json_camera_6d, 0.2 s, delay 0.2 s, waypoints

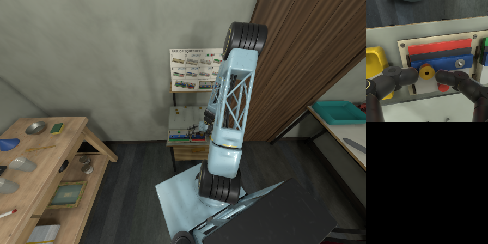R 163 110 1052, -12 61 78, -99 -17 -2, 24, tips 0 -25 158, 30 124 157, 0 23 160, -30 125 157. Camera 936, 0 -63 -78
{"arm": {"position": [0.163, 0.110, 1.052], "rotation": [-0.120, 0.772, -0.624, -0.986, -0.168, -0.019], "gripper": 0.024, "thumb": [0.000, -0.025, 0.158], "index": [0.030, 0.124, 0.157], "middle": [0.000, 0.023, 0.160], "ring": [-0.030, 0.125, 0.157]}}

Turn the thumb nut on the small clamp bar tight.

{"arm": {"position": [0.163, 0.109, 1.052], "rotation": [0.219, 0.759, -0.613, -0.969, 0.094, -0.229], "gripper": 0.014, "thumb": [0.000, -0.020, 0.158], "index": [0.030, 0.124, 0.157], "middle": [0.000, 0.018, 0.160], "ring": [-0.030, 0.124, 0.157]}}
